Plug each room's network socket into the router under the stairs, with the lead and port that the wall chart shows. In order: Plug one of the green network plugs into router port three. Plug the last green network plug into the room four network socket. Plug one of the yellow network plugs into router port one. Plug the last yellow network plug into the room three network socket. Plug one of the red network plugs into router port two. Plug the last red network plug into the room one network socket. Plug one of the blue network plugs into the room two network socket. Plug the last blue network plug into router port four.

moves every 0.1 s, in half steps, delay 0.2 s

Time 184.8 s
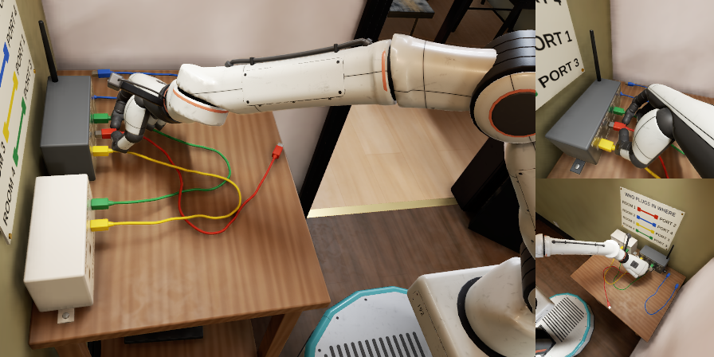C549 R452668407451587488483504598001t524550654i527581657m509564589r485561579l469559572e584571353

R491500495
R489500496
R488502494
R488502494
R484504492
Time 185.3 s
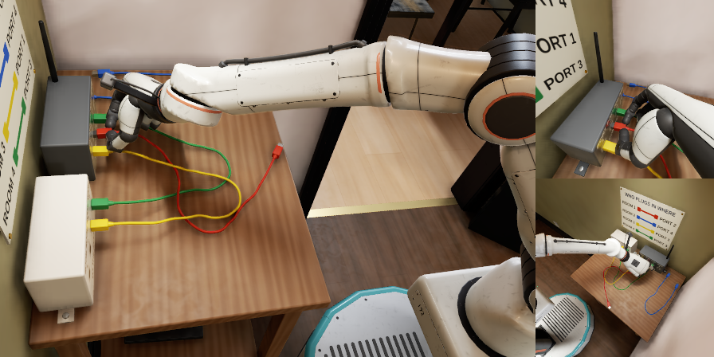C549 R450667406451587489484503599001t524550654i527581657m509564589r485561579l469559572e582572353

R481504492
R500500500500500500500
R502502499500498500500
R499504498499496498500
hold
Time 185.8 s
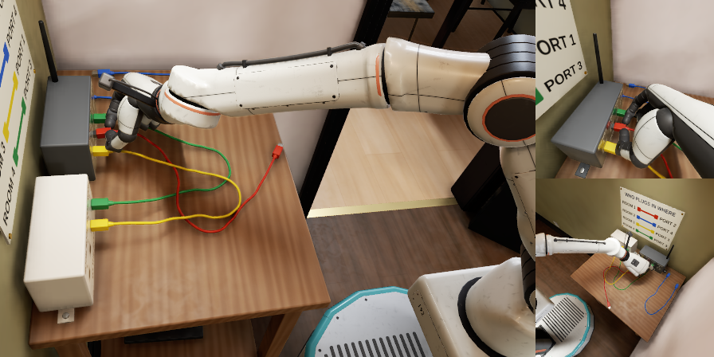C549 R450667406450586491485502599001t524550654i527581657m509564589r485561579l469559572e582572352

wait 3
R496504495499496498500
R495504494
R492504493
R491504492
hold
